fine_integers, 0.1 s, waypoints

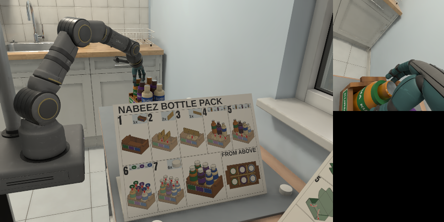R 446 422 150, -2 2 -100, 58 82 0, 60, tips 12 3 105, 18 75 106, 3 75 105. Base. Camera 219 -835 540, 26 88 -39, 96 -28 2
44626,42236,15045,-9416,-29728,-173,5992,1225,265,10452,1821,7528,10557,299,7506,10513,0,0,0

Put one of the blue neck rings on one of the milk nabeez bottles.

44637,41861,16838,-9443,-29777,-219,6020,1232,215,10451,1815,7536,10554,304,7529,10515,1,-78,-1
